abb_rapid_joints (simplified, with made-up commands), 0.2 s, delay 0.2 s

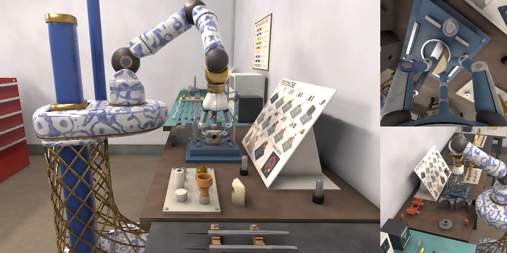R joints -1 53 -61 117 63 59 8, 351 -263 87, 3 12 -99, -24 -96 -12, 32, tips 0 -24 146, 21 12 146, -20 12 146. Torso joints 572. Base. Camera 58 -1147 337, 22 95 -24, 97 -23 -1
MoveAbsJ [-1.2,52.7,-61.2,116.8,63.1,59.1,7.6], v10, fine, tool0;
g_MoveTo 31.7;
Set_thumb [0.0,-24.0,146.4];
Set_index [20.7,11.9,145.8];
Set_middle [-20.4,11.8,146.1];
Set_torso [571.6];
Set_base [0.0,0.0,0.0];

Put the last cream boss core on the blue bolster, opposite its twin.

MoveAbsJ [-1.0,50.4,-66.4,113.4,58.2,64.9,12.4], v150, fine, tool0;
g_MoveTo 46.0;
Set_thumb [0.0,-30.7,146.4];
Set_index [26.9,15.6,146.8];
Set_middle [-27.2,15.4,146.1];
